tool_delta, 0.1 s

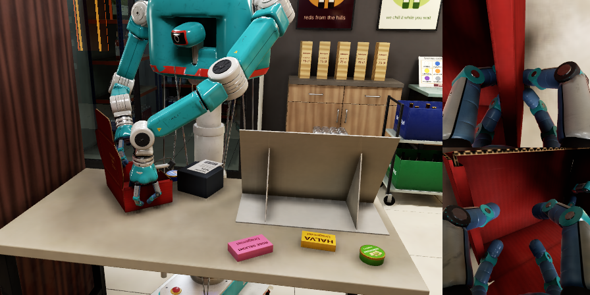R -306 447 1197, 23 84 -49, -34 -40 -85, 50, tips 0 -32 123, 31 0 123, 0 31 123, -31 0 123. L -229 506 1020, -5 100 9, 95 7 -29, 12, tips 0 15 117, 10 0 115, 0 -10 115, -18 0 118. Base. Camera 535, 0 31 95, 100 -1 0

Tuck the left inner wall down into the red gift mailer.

R492492510502503502501t500500500i501500500m500500500r476500501 L495502500499497501488t500486494i482500490m500517490r526500485 B500500500
